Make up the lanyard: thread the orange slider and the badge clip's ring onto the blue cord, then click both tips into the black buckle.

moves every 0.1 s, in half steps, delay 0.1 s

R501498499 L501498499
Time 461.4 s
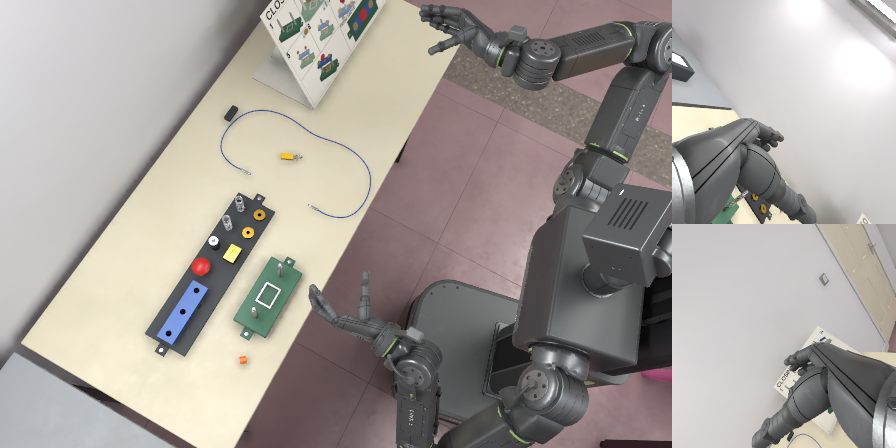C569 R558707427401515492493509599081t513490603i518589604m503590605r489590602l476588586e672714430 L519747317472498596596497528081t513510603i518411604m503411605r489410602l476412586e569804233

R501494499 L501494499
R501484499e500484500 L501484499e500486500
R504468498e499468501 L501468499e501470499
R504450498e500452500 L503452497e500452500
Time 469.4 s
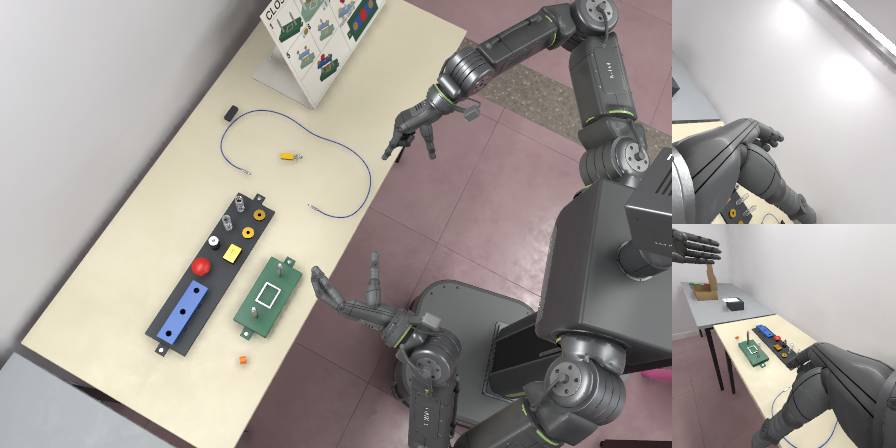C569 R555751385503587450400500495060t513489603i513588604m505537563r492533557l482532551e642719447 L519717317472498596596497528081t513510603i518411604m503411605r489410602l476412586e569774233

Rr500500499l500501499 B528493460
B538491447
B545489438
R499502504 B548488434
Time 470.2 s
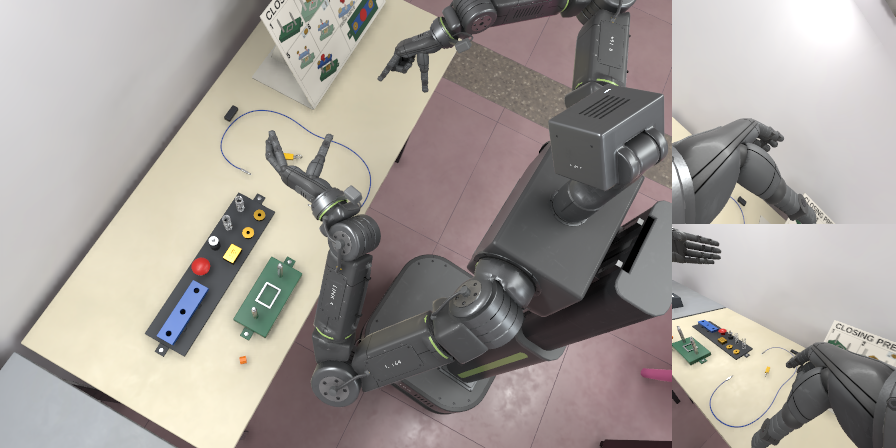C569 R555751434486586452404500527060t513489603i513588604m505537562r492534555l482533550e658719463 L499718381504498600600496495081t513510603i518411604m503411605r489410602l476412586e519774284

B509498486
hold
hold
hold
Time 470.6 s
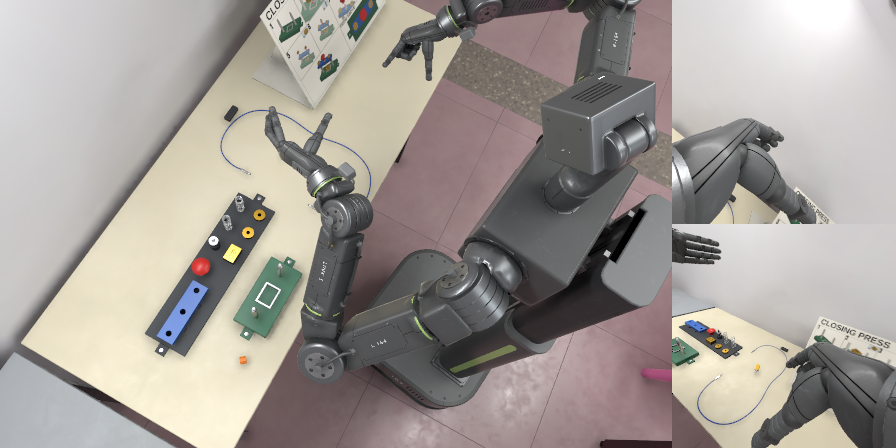C569 R557751436485587452404500530060t513489603i513588604m505537562r492534555l482533550e660719464 L500717384507498600600497493081t513510603i518411604m503411605r489410602l476412586e516774289

hold
hold
hold
hold
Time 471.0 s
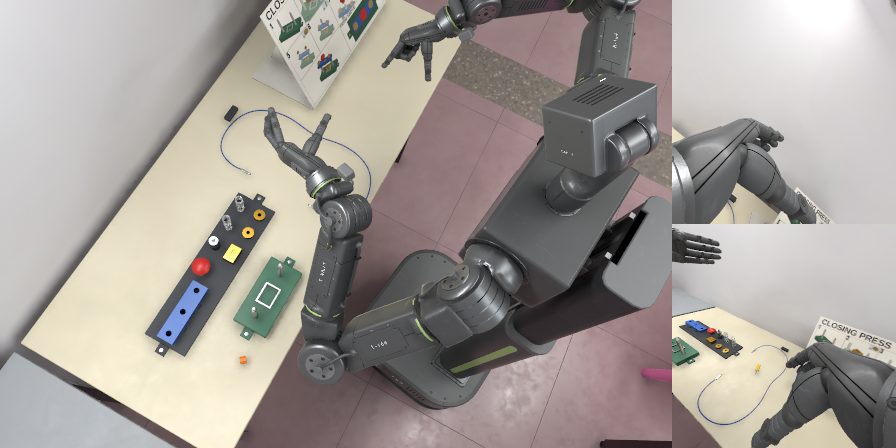C569 R556751437485587452404500530060t513489603i513588604m505537562r492534555l482533550e659719464 L499718385507498600600497493081t513510603i518411604m503411605r489410602l476412586e516774289

hold
hold
hold
hold
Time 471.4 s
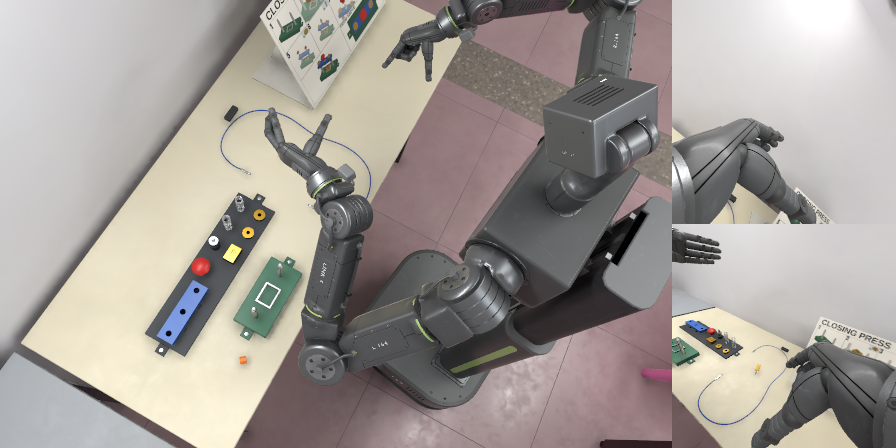C569 R556751437485587452404500530060t513489603i513588604m505537562r492534555l482533550e659719464 L499717385507498600600497493081t513510603i518411604m503411605r489410602l476412586e516774289

Li499500500m500504500r500501500
Li498500500m500524497r500515501l500505502
Li496500500m501545480r500540492l503528506
Li496500500m501545466r502553468l506550491
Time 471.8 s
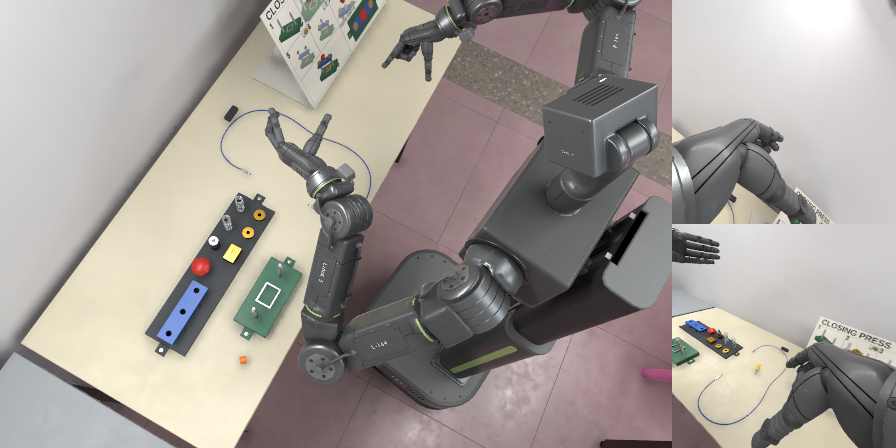C569 R556751437485587452404500530060t513489603i513588604m505537562r492534555l482533550e659719464 L499717385507498600600497493074t513510603i516411604m504437601r489428602l477421590e516774289

Lm501527462r502538454l506548467
Lm500509476l502527462
Lm501502490l501505473
Lm501500497l500498491
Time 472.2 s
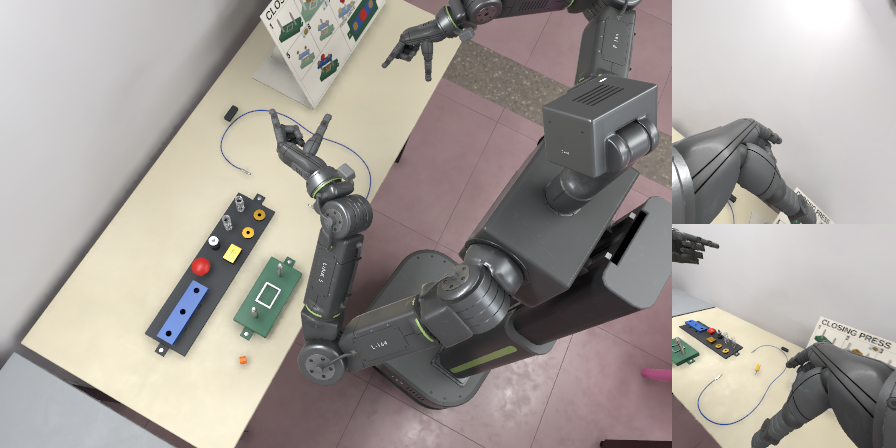C569 R556751437485587452404500530060t513489603i513588604m505537562r492534555l482533550e659719464 L499717385507498600600497493060t513511603i513412604m505463564r491466558l482469556e516774289

Rt500502501i500498501 L501500496t500498501i500502501r500500498l501499496
R500504494t500507501i500493499 L499506489497504503500t500493501i500507499
R498510490503498500500t500510499i500488494 L493514478493508507500t500490499i500512494
R496520483507496498500t500512494i500488489 L483530456487514518500t500488494i500512489
